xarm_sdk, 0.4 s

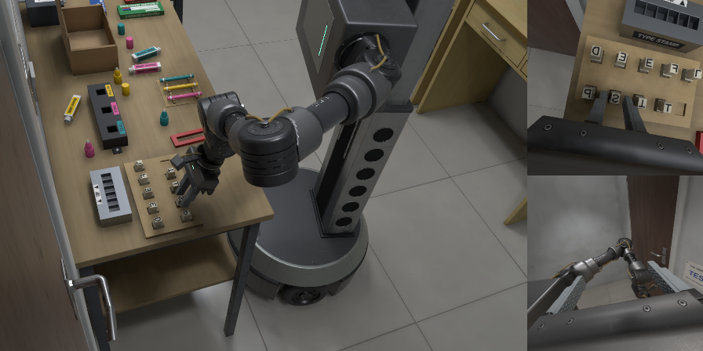R 315 64 495, -4 100 -7, 100 4 7, 110. L 478 332 36, 39 10 -91, 22 -97 -1, 29. Base. Camera 535 1114 1070, -20 -62 -76, -98 14 14
right.set_servo_cartesian([315.0, 64.5, 495.5, 136.8, -84.5, 135.4])
right.set_gripper_position(850)
left.set_servo_cartesian([478.5, 331.8, 36.1, -179.6, -23.9, 12.7])
left.set_gripper_position(221)
base.move(0.0, 0.0, 0.0)

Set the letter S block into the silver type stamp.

right.set_servo_cartesian([315.1, 64.6, 495.4, 136.8, -84.5, 135.4])
left.set_servo_cartesian([478.7, 331.8, 36.8, -179.6, -23.9, 12.7])
left.set_gripper_position(89)
base.move(0.1, 0.0, 0.0)
